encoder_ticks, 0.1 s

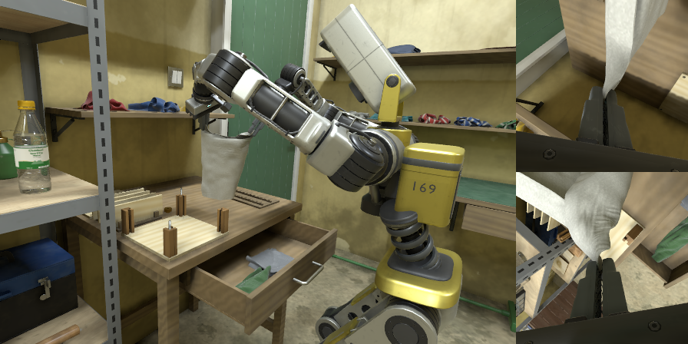R joints 104 16 -67 101 -91 86 133, 413 71 1107, 34 44 -83, -60 -58 -55, 4. L joints 125 26 -116 69 -53 54 -148, 617 84 1107, 47 -44 -76, 18 89 -41, 2. Torso joints 331. Base. Camera -130 791 1182, 57 -79 -22, -80 -59 6
3229,2225,1287,3194,1008,3024,3561,4,3471,2342,734,2834,1445,2660,361,2,331,0,0,2048

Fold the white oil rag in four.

3231,2225,1287,3199,1008,3026,3559,7,3467,2337,735,2823,1444,2662,355,0,331,0,0,2048
